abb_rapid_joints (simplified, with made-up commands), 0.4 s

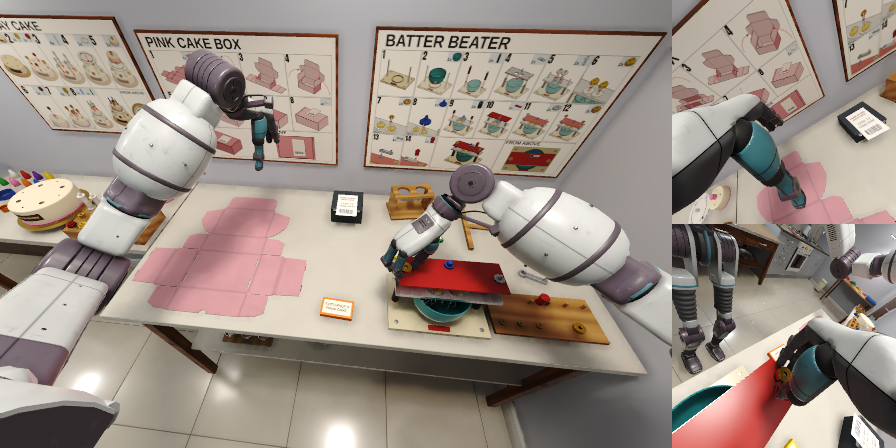R joints 53 47 -55 110 96 -82 -63, 499 -125 191, 2 0 -100, -43 90 -1, 28, tips 21 34 153, 34 83 155, 9 82 154. L joints 53 39 -26 103 39 -92 28, 743 286 348, 0 0 -100, -100 0 0, 119, tips 21 13 152, 30 -130 154, 6 -130 154. Torso joints 568. Base. Camera 106 9 748, 68 8 -73, 12 -99 0
T_ROB_R: MoveAbsJ [53.5,47.5,-55.1,110.4,96.1,-81.9,-63.3], v10, fine, tool0;
T_ROB_R: g_MoveTo 28.0;
T_ROB_R: Set_thumb [21.0,33.8,153.1];
T_ROB_R: Set_index [33.9,82.6,154.8];
T_ROB_R: Set_middle [9.0,81.8,154.3];
T_ROB_L: MoveAbsJ [52.9,38.7,-26.4,102.7,38.5,-92.4,28.4], v10, fine, tool0;
T_ROB_L: g_MoveTo 119.0;
T_ROB_L: Set_thumb [21.4,13.5,151.9];
T_ROB_L: Set_index [29.9,-129.6,153.6];
T_ROB_L: Set_middle [5.8,-130.1,154.5];
Set_torso [568.4];
Set_base [0.0,0.0,0.0];

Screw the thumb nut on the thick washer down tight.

T_ROB_R: MoveAbsJ [56.7,43.5,-57.5,106.0,99.7,-92.0,-76.4], v50, fine, tool0;
T_ROB_R: g_MoveTo 8.2;
T_ROB_R: Set_thumb [21.2,37.8,152.4];
T_ROB_R: Set_index [33.0,78.2,153.7];
T_ROB_R: Set_middle [9.0,77.6,153.4];
T_ROB_L: MoveAbsJ [52.9,38.7,-26.3,102.7,38.6,-92.4,28.4], v10, fine, tool0;
Set_base [0.0,0.1,0.0];
